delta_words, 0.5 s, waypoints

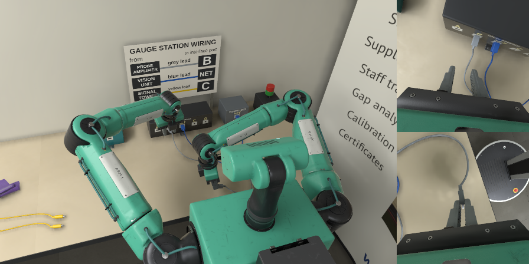R 98 1003 805, 24 97 -1, 10 -4 -99, 9. L -91 953 1048, -4 95 30, 91 -9 40, 32. Base. Camera 1927, 2 67 74, 100 -3 0

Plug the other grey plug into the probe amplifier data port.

R right 55 up 30 away 79 tipnear 24 cw 13 tipleft 3 close 9 L right 28 up 52 near 116 tipaway 9 ccw 19 tipright 11 B500500500
